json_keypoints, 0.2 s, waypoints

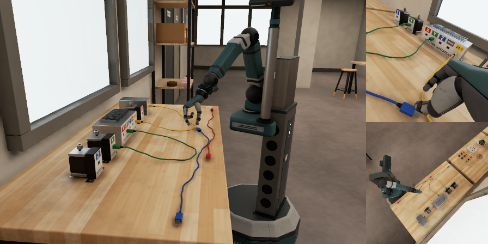R 189 514 39, -27 26 -93, 69 72 0, 14, tips 15 27 125, 15 68 125, 6 43 74. Base. Camera -463 1649 439, 51 -81 -29, -85 -53 1
{"arm": {"points": [221.6, 482.7, 150.7, 177.5, 501.3, 39.4, 201.1, 525.8, 39.3], "thumb": [15.2, 26.8, 124.6], "index": [15.4, 68.3, 125.2], "middle": [6.2, 43.5, 73.9]}, "base": [0.0, 0.0, 0.000]}

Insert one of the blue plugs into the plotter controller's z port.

{"arm": {"points": [197.7, 480.3, 138.6, 154.2, 498.5, 27.2, 173.9, 520.9, 27.2], "thumb": [15.2, 30.8, 123.6], "index": [15.4, 64.3, 124.2], "middle": [6.2, 43.5, 72.9]}}
